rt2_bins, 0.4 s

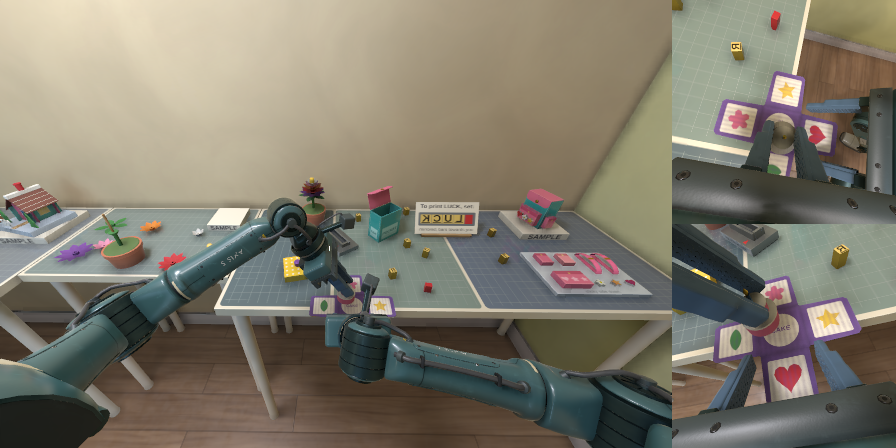R 450 83 729, 69 20 -69, 27 -96 -1, 70. L 492 110 781, 15 -52 -84, -96 -27 0, 25. Base. Camera 114 25 1203, 80 23 -56, 28 -96 0

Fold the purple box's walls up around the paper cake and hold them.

0 126 128 125 130 115 128 0 131 119 110 128 128 128 211 128 128 128
